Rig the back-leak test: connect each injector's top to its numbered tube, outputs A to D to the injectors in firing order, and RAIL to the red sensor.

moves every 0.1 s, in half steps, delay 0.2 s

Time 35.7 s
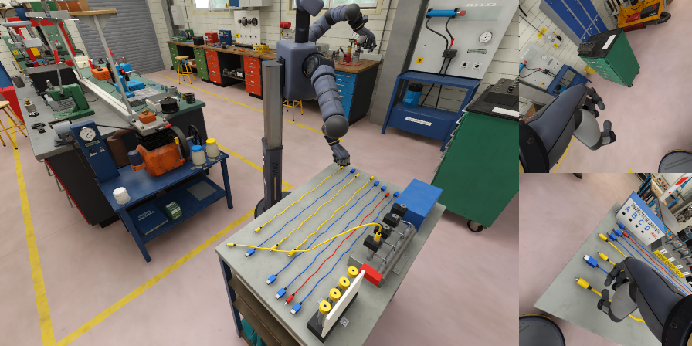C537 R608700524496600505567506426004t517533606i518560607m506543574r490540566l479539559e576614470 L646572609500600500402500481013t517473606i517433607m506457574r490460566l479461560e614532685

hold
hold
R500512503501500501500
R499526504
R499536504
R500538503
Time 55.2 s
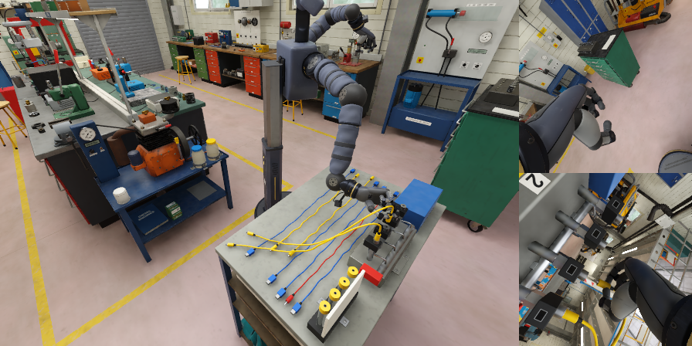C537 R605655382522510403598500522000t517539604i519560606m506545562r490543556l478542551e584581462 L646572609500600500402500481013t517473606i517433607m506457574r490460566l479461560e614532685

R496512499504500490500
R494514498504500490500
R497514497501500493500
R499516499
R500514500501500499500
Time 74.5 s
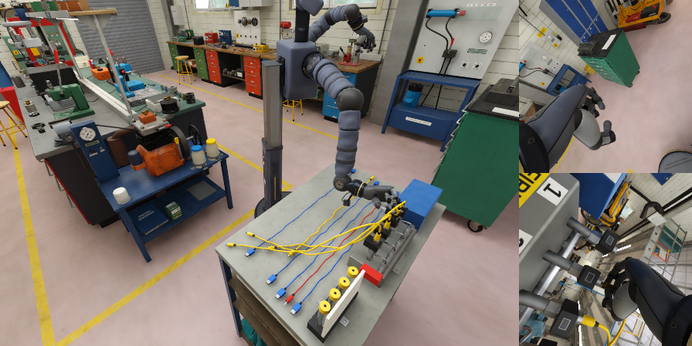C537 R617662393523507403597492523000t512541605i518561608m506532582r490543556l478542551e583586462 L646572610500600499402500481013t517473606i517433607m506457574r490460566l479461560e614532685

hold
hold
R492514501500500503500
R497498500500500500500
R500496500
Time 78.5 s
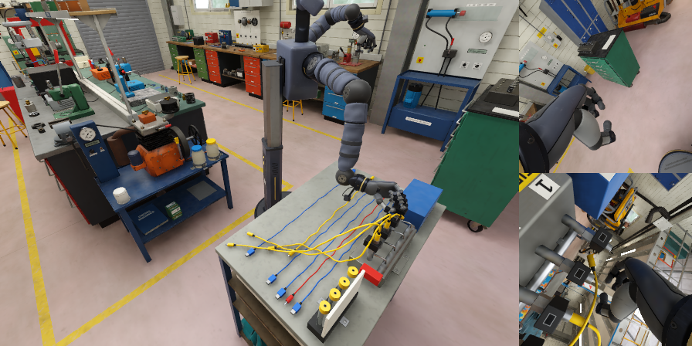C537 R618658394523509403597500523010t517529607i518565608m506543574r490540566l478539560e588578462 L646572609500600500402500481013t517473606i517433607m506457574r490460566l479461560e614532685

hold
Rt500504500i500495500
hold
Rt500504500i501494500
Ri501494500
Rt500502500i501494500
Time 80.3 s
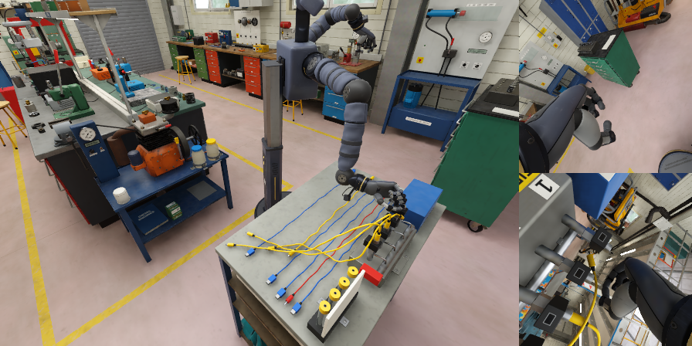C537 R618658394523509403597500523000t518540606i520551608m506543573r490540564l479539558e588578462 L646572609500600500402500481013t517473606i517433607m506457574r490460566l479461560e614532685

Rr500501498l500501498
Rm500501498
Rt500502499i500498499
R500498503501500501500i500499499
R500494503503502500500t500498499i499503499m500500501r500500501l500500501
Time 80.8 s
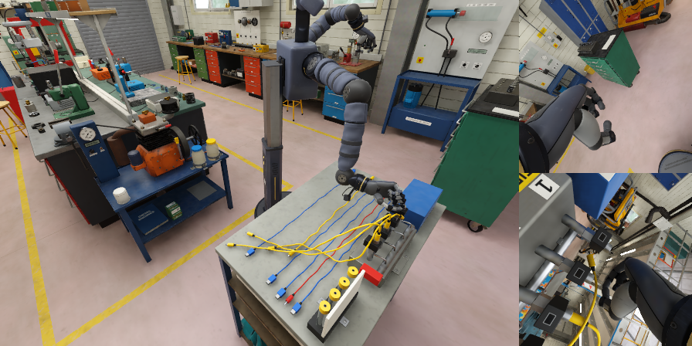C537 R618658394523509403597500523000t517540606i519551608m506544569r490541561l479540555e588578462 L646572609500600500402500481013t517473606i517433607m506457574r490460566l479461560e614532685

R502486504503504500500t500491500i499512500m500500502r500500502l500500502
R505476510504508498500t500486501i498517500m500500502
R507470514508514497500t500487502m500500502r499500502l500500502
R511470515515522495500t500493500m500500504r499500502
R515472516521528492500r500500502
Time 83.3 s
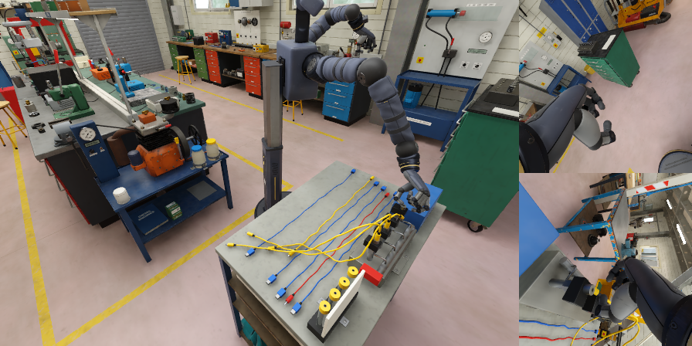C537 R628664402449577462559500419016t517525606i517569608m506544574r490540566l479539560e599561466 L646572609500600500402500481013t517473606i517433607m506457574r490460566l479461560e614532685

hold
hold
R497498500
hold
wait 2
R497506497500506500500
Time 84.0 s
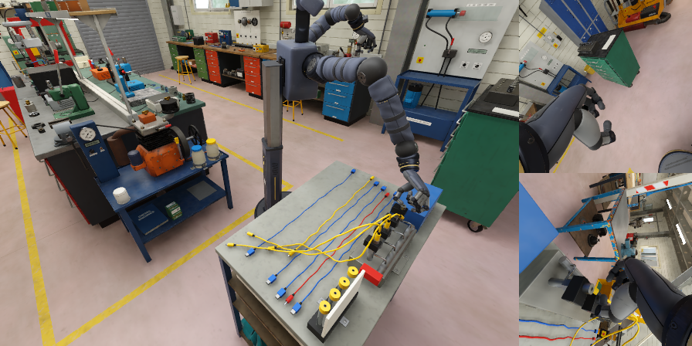C537 R627664401448577462559500419016t517525606i517569608m506544574r490540566l479539560e599561466 L646572609500600500402500481013t517473606i517433607m506457574r490460566l479461560e614532685

R493514493501510499500
R484524488501514499500
R481528486501514499500
R479528487501510499500
R484522491500504500500
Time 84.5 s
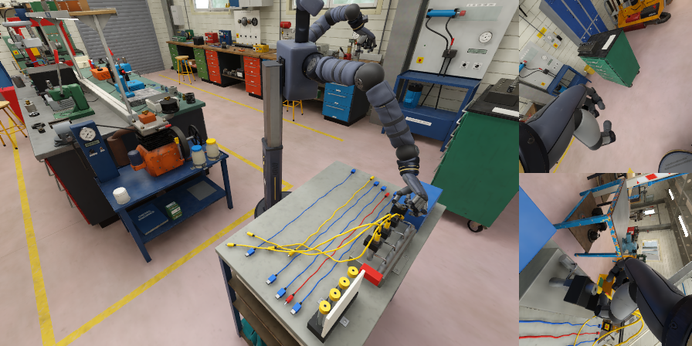C537 R625669399446578468551501414016t517525606i517569608m506544574r490540566l479539560e596567464 L646572609500600500402500481013t517473606i517433607m506457574r490460566l479461560e614532685

R490514494
R493508496
R496504499
hold
R500500500
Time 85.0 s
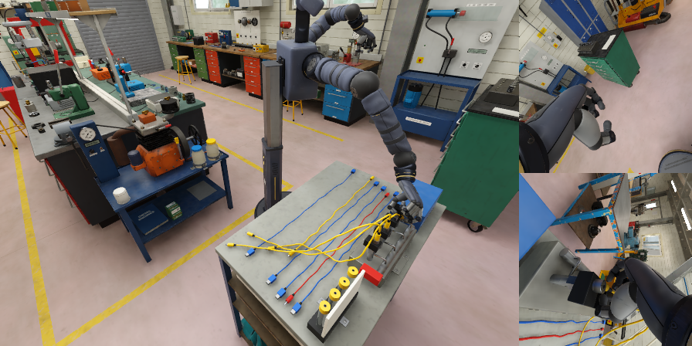C537 R622672398445578469550501413016t517525606i517569608m506544574r490540566l479539560e594571463 L646572609500600500402500481013t517473606i517433607m506457574r490460566l479461560e614532685

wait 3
Rt500505500i500495500
hold
Ri500495500
Ri500495500
Rt500501500i501495500
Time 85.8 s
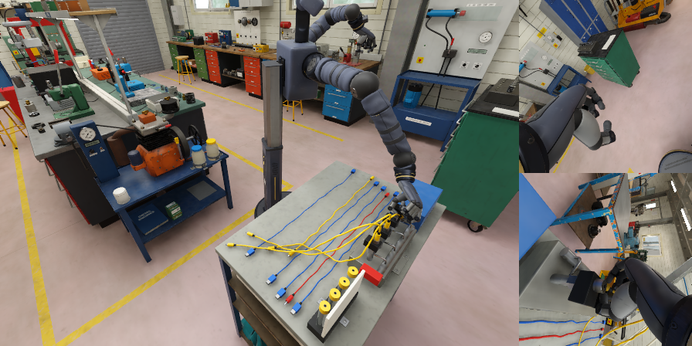C537 R622672398445578469550501413010t517529606i517565608m506544574r490540566l479539560e594572463 L646572609500600500402500481013t517473606i517433607m506457574r490460566l479461560e614532685

Rt500502500i501495500
Rt500503500i501495500
Rt500504500i500495500
Rt501504498i501494497l500500499
R500500500t503518490i504483488m500500497r500500498l500500498
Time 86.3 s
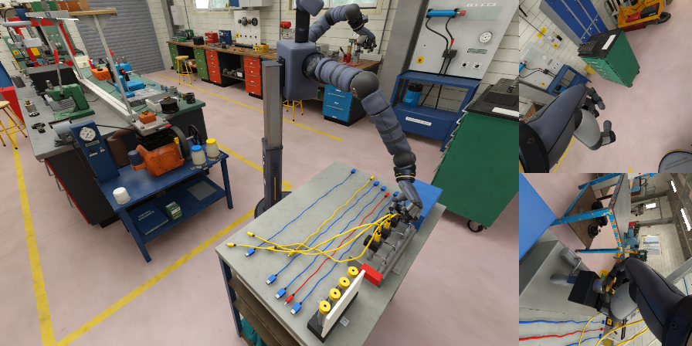C537 R622672398445578469550501413004t517532607i518558609m506544574r490540566l479539560e594572463 L646572609500600500402500481013t517473606i517433607m506457574r490460566l479461560e614532685

Rt504528479i506475477r500500497l500500497
Rt505530477i507473475m500500497r500500497
Rt505530478i507472476m500500497r500500497l501500497
Rt505528481m500500497r500500497
Rt504526483i507470475m500500497r500500497l501501498
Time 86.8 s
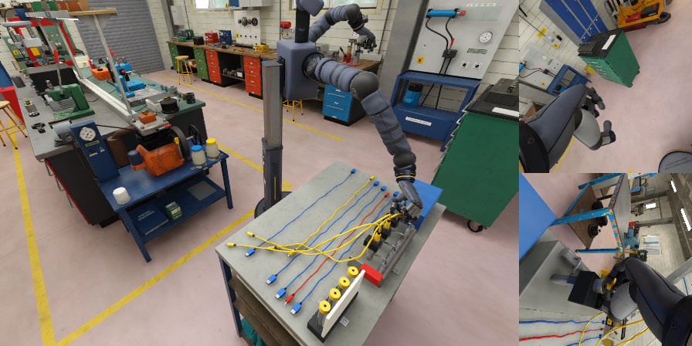C537 R622673398445578469550501413000t518538602i519558607m507544570r490540562l479540556e594572463 L646572609500600500402500481013t517473606i517433607m506457574r490460566l479461560e614532685

Rt504523485m500500497r500500497l500500498
Rt503522484i505477482m500500497l500500498
Rt503518488i505479486m500500497r500501497l500500498
Rt503518488m500500497l500501498
Rt503521485i505478482
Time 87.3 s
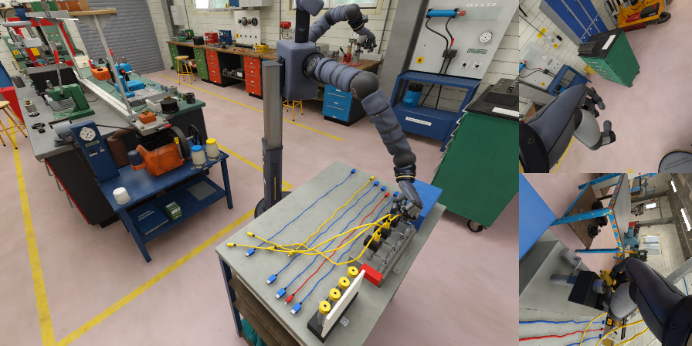C537 R622673398445578469550501413000t519543603i520551605m507544566r490540559l479540553e594572463 L646572609500600500402500481013t517473606i517433607m506457574r490460566l479461560e614532685

Rt504523484m500501498r499501499l500501499
Rt504524483i506478481l500501499
Rt505524482i506477479r500502499
Rt505524481
Rt504521483i505479481m500500501r500501500
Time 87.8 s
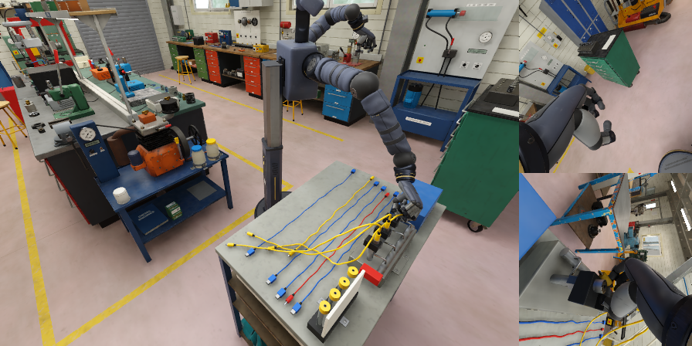C537 R622673398445578469550501413000t518543604i519550607m507545562r490541556l478542551e594572463 L646572609500600500402500481013t517473606i517433607m506457574r490460566l479461560e614532685

R501498501t502509494i502492492m500499505r500500503l501498502
Rt500492502i499509500m500499509r500498508l500499505
R501500501t500485503i498516501m500499509r500499506l500498505
Rm499500507r500499503
Rm499499503r500500502l500500502
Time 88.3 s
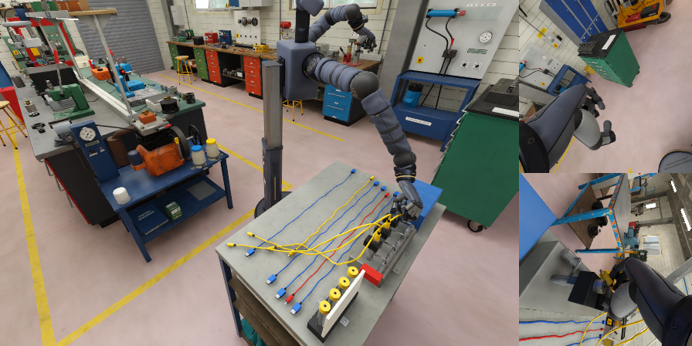C537 R622672398445578469550501413000t518540604i519555607m507544569r490541561l478540554e594572463 L646572609500600500402500481013t517473606i517433607m506457574r490460566l479461560e614532685

Rm500500502l500500502
Rr500500502
Rr500500502l501500502
hold
Rr500499501
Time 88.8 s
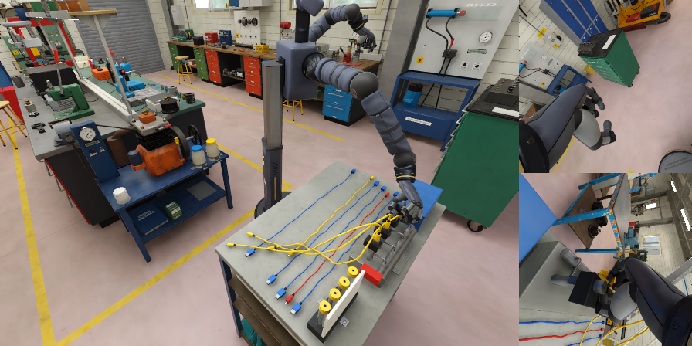C537 R622673398445578469550501413012t518528607i518566608m506544575r490541565l478539558e593572463 L646572609500600500402500481013t517473606i517433607m506457574r490460566l479461560e614532685

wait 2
R501498499
R504500496501502499500
R508502497504502493500
R511504502506500490500
R510502504505500491500
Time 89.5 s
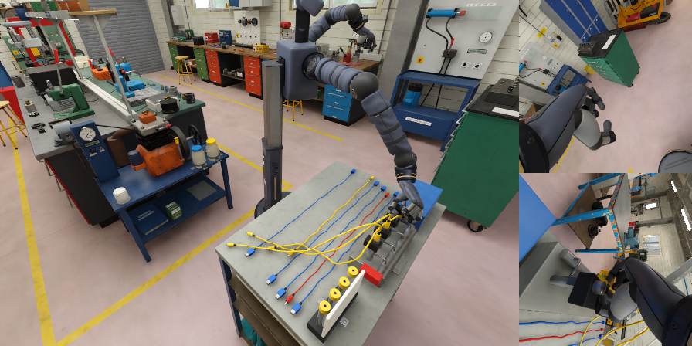C537 R623673397446579470549501413012t518528607i518566608m506544575r490540566l479540559e593573463 L646572609500600500402500481013t517473606i517433607m506457574r490460566l479461560e614532685

R507502504504500493500
hold
hold
hold
Rt499505500i500496500
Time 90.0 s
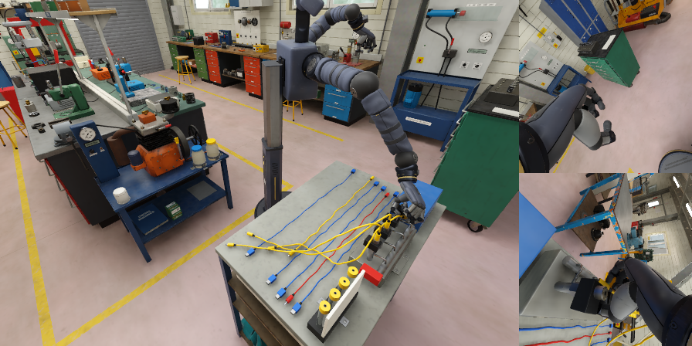C537 R625674398451583473549501413012t518528607i518566608m506544575r490540566l479540559e594572463 L646572609500600500402500481013t517473606i517433607m506457574r490460566l479461560e614532685

Rt500502499i500498499m500500499
Rt500504498i500496498m500500497r500501498l500500499
Rt500500499i500499500m499500500r499500500l500499501
Ri500498500m499500500r499500500l500499500
Rt500500501i500499501m500500502r500500501l500500501
Ri500499500m500500501
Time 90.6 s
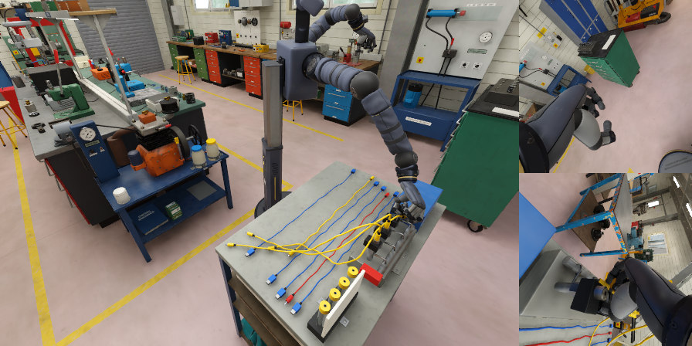C537 R625674398451583473549501413007t517531606i518563607m506543573r490540566l479539559e594572463 L646572609500600500402500481013t517473606i517433607m506457574r490460566l479461560e614532685

Rt501504499i501496499m500500498r500500498l500501499
Rt500501500i500499500m500501500r500499500l501500500
Rt500503499i500497499m500500499r500500499l501500499
Rt500499501i500501501m500500502r500500501l500500501
Ri500501501
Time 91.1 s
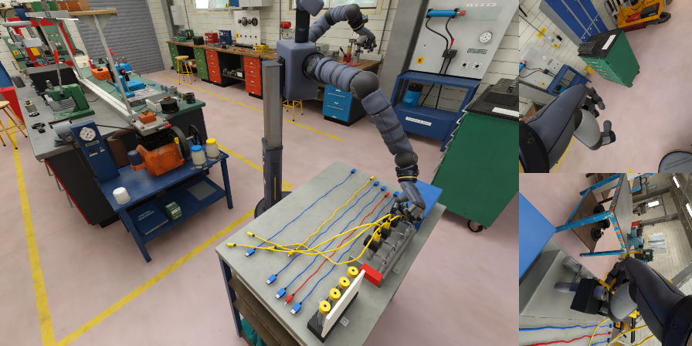C537 R625674398451583473549501413004t518533606i518561607m506544573r490540565l479539559e594572463 L646572609500600500402500481013t517473606i517433607m506457574r490460566l479461560e614532685

Rm500500501l500500501
hold
hold
Rt500505500i501494500
hold
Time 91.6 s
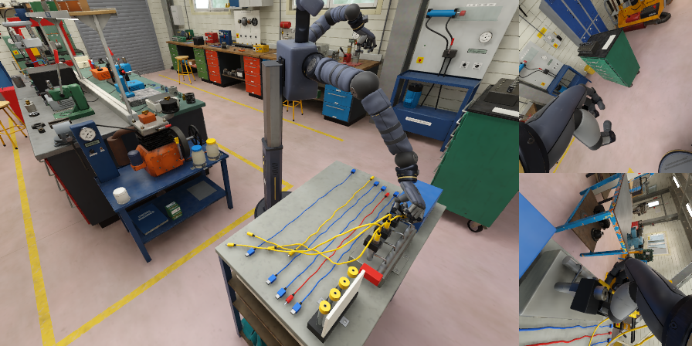C537 R625674398451583473549501413005t518532607i518562608m506543574r490540566l479539560e594572463 L646572609500600500402500481013t517473606i517433607m506457574r490460566l479461560e614532685

R501498501t500503499i500497499
Rt500502498i500497497m500500499l500500499
Rt501506496i501494495m500500497r500500497l500500497
Rt501509495i502491495l501500497
Rm500500497r500500497
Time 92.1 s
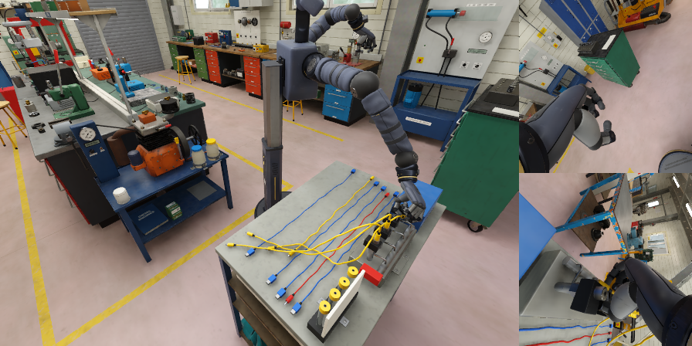C537 R625673398451583473549501413002t517534607i518559608m506543574r490540566l478539559e594571463 L646572609500600500402500481013t517473606i517433607m506457574r490460566l479461560e614532685

Rm500500497r500500497l501501498
Rm500500497l501500498
Rm500500497r500500497l500500498
Rm500500497r500500497l500500498
Rt502516491i502484490m500500497r500501498l500500498
Rt504526482i505475481m500501498l500501498
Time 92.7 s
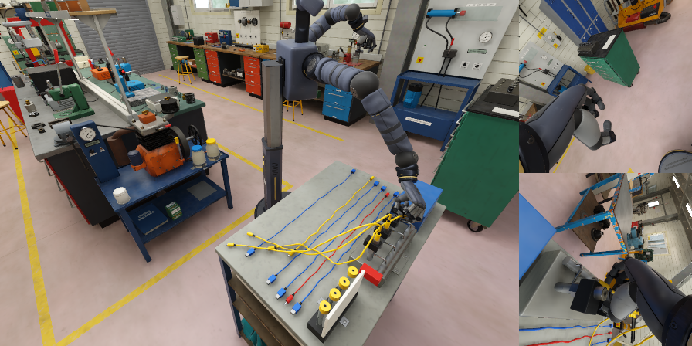C537 R625673398451583473549501413001t518535606i519559608m506544568r490540560l479540555e594572463 L646572609500600500402500481013t517473606i517433607m506457574r490460566l479461560e614532685

Rt505530476i506472475m500501498r500501499
Rt505530477i506471475m500501498r500501498l500501499
Ri507471475l500501499
Rt505528480r499501499l500501499
Ri508469473m500500499r499501499
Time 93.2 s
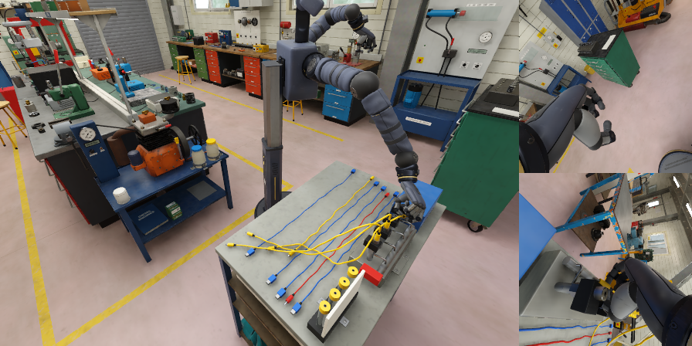C537 R625673398451583473549501413000t517538603i519559607m506545564r490541558l478541552e594572463 L646572609500600500402500481013t517473606i517433607m506457574r490460566l479461560e614532685

R499496499
R497490500
R497480500t506525481r500501499
R497470500
R497462500
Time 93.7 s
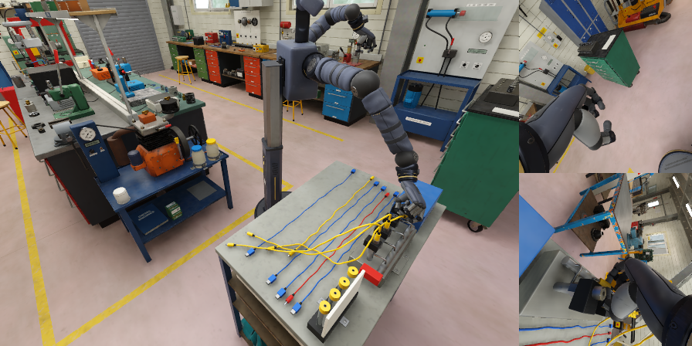C537 R625672398451583473549501413000t516540603i518561608m506545563r490542556l478542551e594570464 L646572608500600500402500481013t517473606i517433607m506457574r490460566l479461560e614532685

R497458500
R497458500496494502500
R496460502490486505500e524454518
R493468502482476508500e516464515
R490474502474466512500
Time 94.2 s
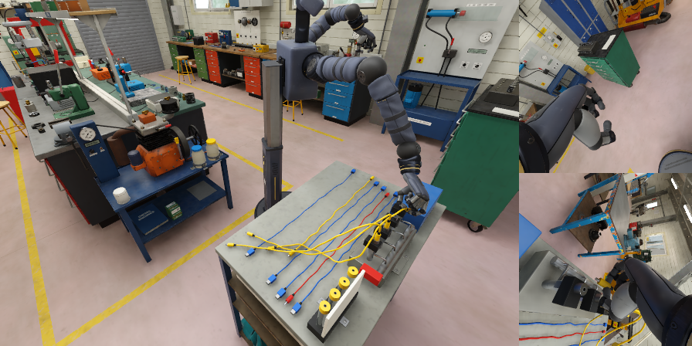C537 R624663398451582471551500414000t517540603i518561608m506545563r490543556l478542551e599559466 L646572609500600500402500481013t517473606i517433607m506457574r490460566l479461560e614532685

R490480502470458513500
R493482502468454515500
R490484502466452515500
R490486502466452515500
R492486501466452515500t506525482i509468472
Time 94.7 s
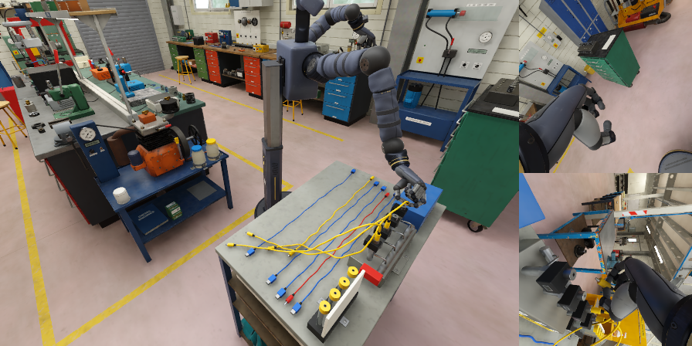C537 R622655397458566438576489436000t517540603i518561608m506545563r490543556l478542551e600553468 L646572609500600500402500481013t517473606i517433607m506457574r490460566l479461560e614532685

R490484499466452515500
R487488499466452515500
R486490498464450516500
R486500495466452515500
R485510492467456513500
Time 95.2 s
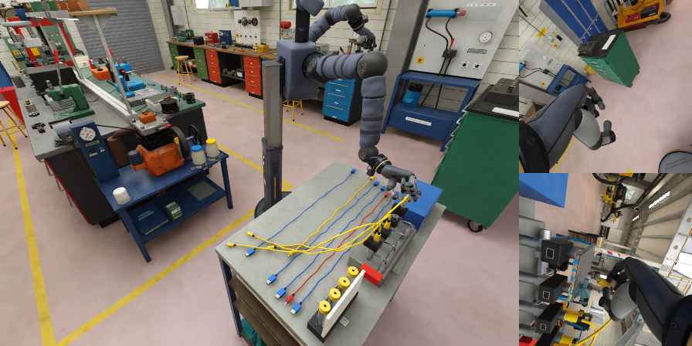C537 R620650396490534406598488485000t518540603i518561607m506545563r490543556l478542551e598559466 L646572609500600500402500481013t517473606i517433607m506457574r490460566l479461560e614532685

R485520492472464510500
R488526495482474508500
R494526498489484506500
R499518499t505525484
R500508500497498500500
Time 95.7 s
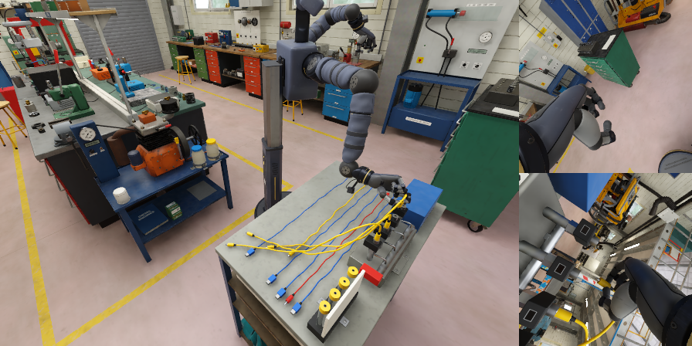C537 R618652394519512402598499519000t518540603i518561607m506545563r490543556l478542551e592571463 L646572608500600500402500481013t517473606i517433607m506457574r490460566l479461560e614532685

hold
R500500500
R500500500
hold
hold
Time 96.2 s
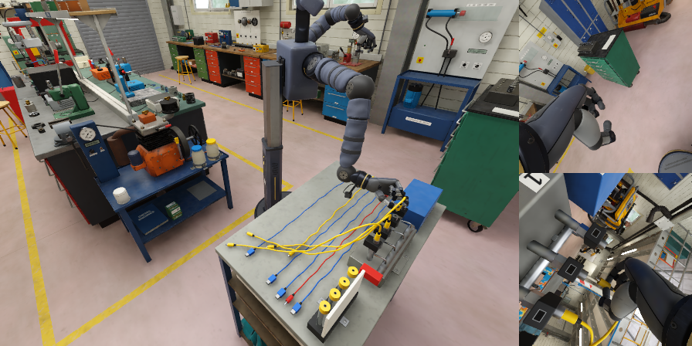C537 R618655394522509403598501522000t517540604i518561607m506545563r490543556l478542551e590574462 L646572609500600500402500481013t517473606i517433607m506457574r490460566l479461560e614532685

hold
R499504499494500498500
R496508499488500495500
R493512499484500494500
R494512498486498495500i509468471
R496508499491498498500
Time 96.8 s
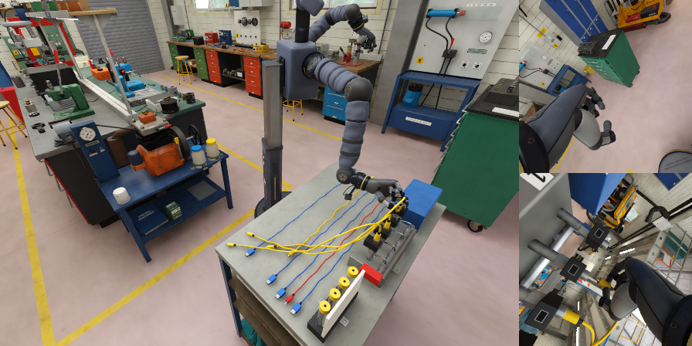C537 R618656394522503402598500522000t517540604i518561607m506545563r490543556l478542551e587579462 L646572609500600500402500481013t517473606i517433607m506457574r490460566l479461560e614532685

hold
hold
R499502501
R499506501499502501500
R499510501
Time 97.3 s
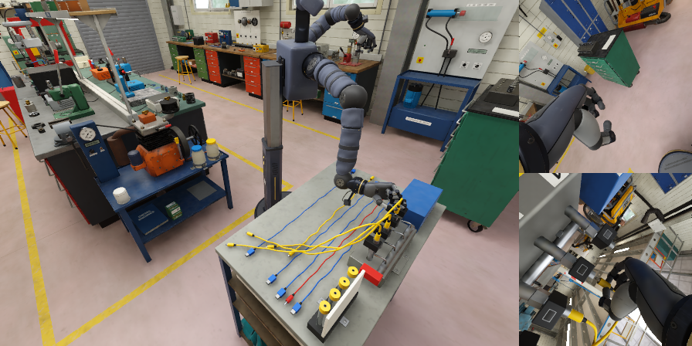C537 R617657393523497403597499523000t517540604i518561607m506545563r490543556l478542551e585582462 L646572608500600500402500481013t517473606i517433607m506457574r490460566l479461560e614532685

R497512500
R499510499
R497510500
hold
hold
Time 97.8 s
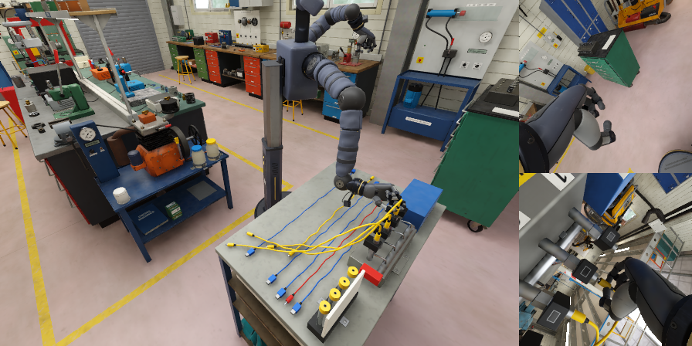C537 R617659393522496402598500522000t517540604i518561607m506545563r490543556l478542551e584584462 L646572609500600500402500481013t517473606i517433607m506457574r490460566l479461560e614532685

Rt506524485i509468470
hold
Ri508468470m499495505
Rm500497508
Rm500497508
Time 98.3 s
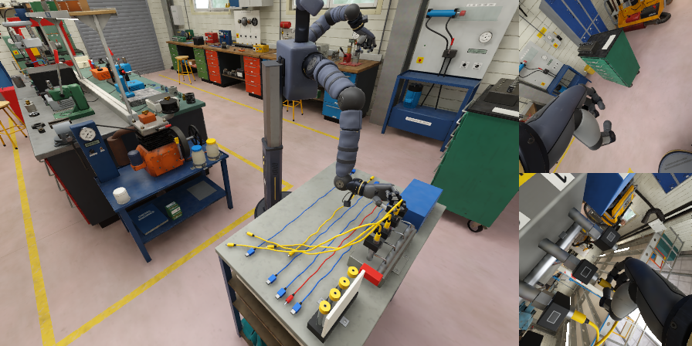C537 R617659393522496402598499522000t516540604i518561607m506545563r490543556l478542551e584584462 L646572609500600500402500481013t517473606i517433607m506457574r490460566l479461560e614532685

Rm500497508
Rm500496507
Rm500496507
Rm500497507
hold
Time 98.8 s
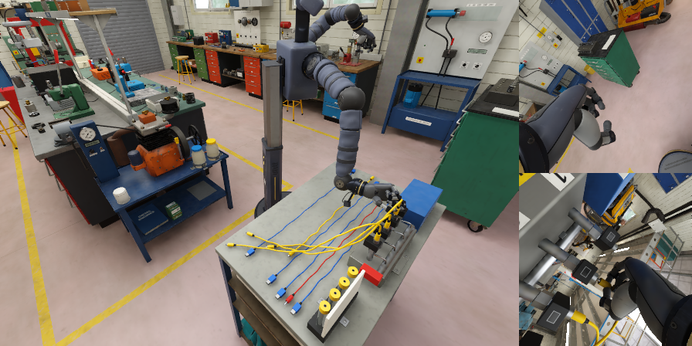C537 R617659393522496402598499522000t516540604i518561607m506537576r490543556l478542551e584584462 L646572609500600500402500481013t517473606i517433607m506457574r490460566l479461560e614532685

hold
hold
R494514500
R494518500
R492522501
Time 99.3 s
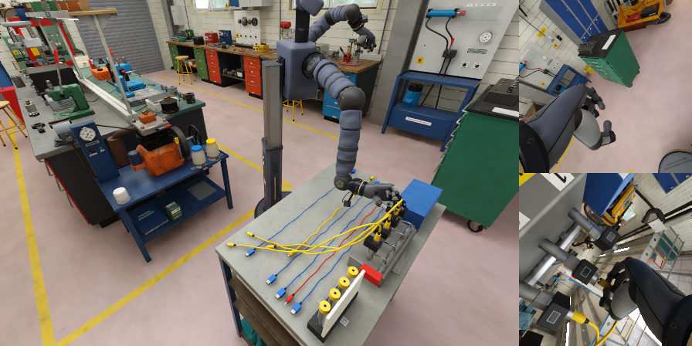C537 R617659393522496402598499522000t516541604i518562607m506535582r490543556l478542551e584585462 L646572609500600500402500481013t517473606i517433607m506457574r490460566l479461560e614532685

R492522501m500498508
R492522501
Rm499499508
Rm499501510
Rm499503510
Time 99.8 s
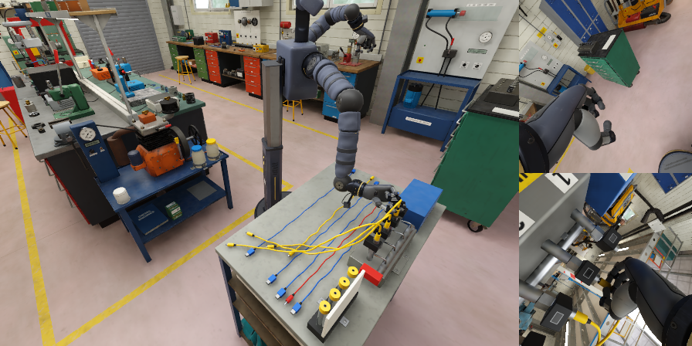C537 R617660393522495403598499522000t517541605i518562607m506532586r490543556l478542551e583586462 L646572609500600499402500481013t517473606i517433607m506457574r490460566l479461560e614532685

Rm500506509
R493520502
R492526501
R490530502
R489534504
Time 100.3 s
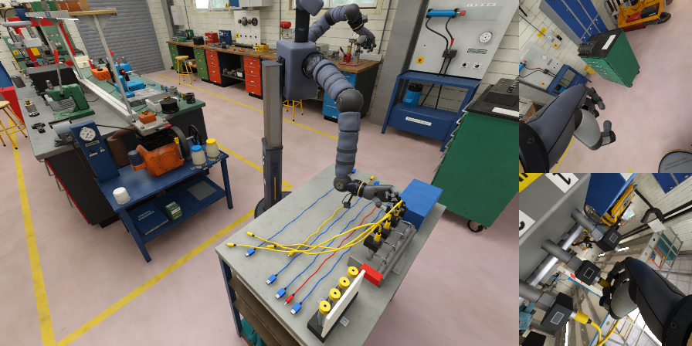C537 R617660393522495403598499522000t517541605i518562607m505531588r490543556l478542551e583587462 L646572609500600499402500481013t517473606i517433607m506457574r490460566l479461560e614532685

R490536502
hold
hold
Rm501502497
Rm501503495
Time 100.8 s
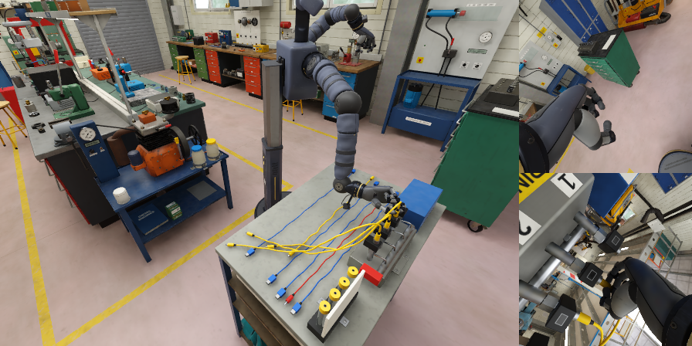C537 R617661393522495403598499522000t516541606i518563607m505532589r490543556l478542551e582588462 L646572610500600499402500481013t517473606i517433607m506457574r490460566l479461560e614532685

R490528499m501504495
R489530501m500503498
R490524502m499501503
R496506502500500503500m499498507
R500496503499500501500
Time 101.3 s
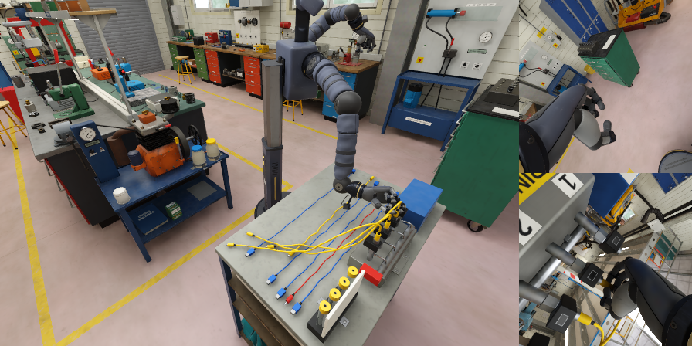C537 R617662393522496403598499522000t515541605i518563607m506535583r490543556l478542551e582588462 L646572610500600499402500481013t517473606i517433607m506457574r490460566l479461560e614532685

R500496503m500499502
Rm500500501
Rm500500502
R497498503499500499500
Rm501501503
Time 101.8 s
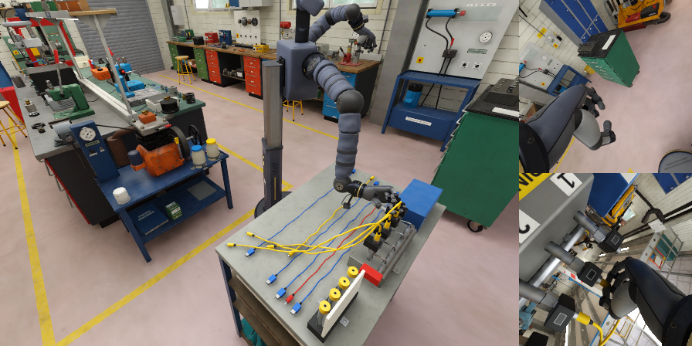C537 R617661393522495403598499522000t517541606i519562607m506532586r490543556l478542551e583587462 L646572608500600500402500482013t517473606i517433607m506457574r490460566l479461560e614532685

Rm501502503
Rt503515491i504476485m500502502
Rt501503499i501495499m499500500
Rt500499500i500501500
Rt500498500i499503500
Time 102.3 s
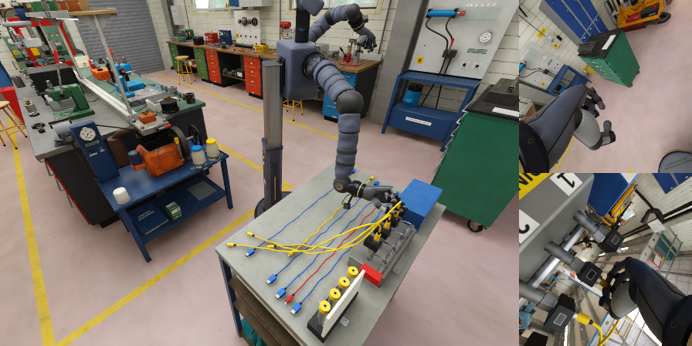C537 R617661393522495403598499522000t517539606i519562608m506533587r490543556l478542551e583587462 L646572608500600500402500481013t517473606i517433607m506457574r490460566l479461560e614532685

Rt500498499i499503499
Rt499494501i499504499m500502498r500499501l500499501
Rt500492501m500504496r500497503l500500503
Rt500492501i499502500m501508491r500498506l500499504
Rt501494501i500499501m501506494r500499504
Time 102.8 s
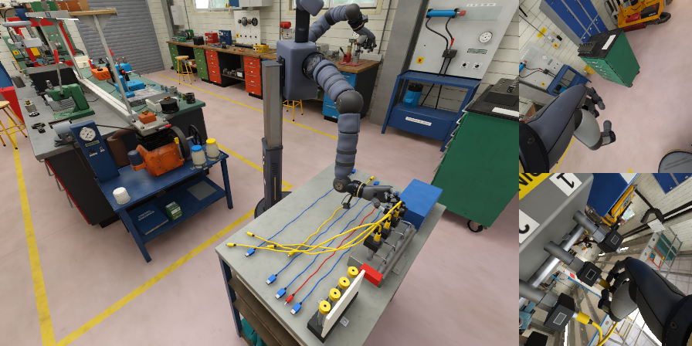C537 R616661393522495403598499522001t517535607i518567607m506533585r490542557l478541552e583587462 L646572608500600500402500481013t517473606i517433607m506457574r490460566l479461560e614532685

Rt500497499m500506495r500500503l501498504
Rm500504497r500500502
Rt500499499r500500502l501499503
R500498503r500500502
R499498507503500500500m500500499r500500502
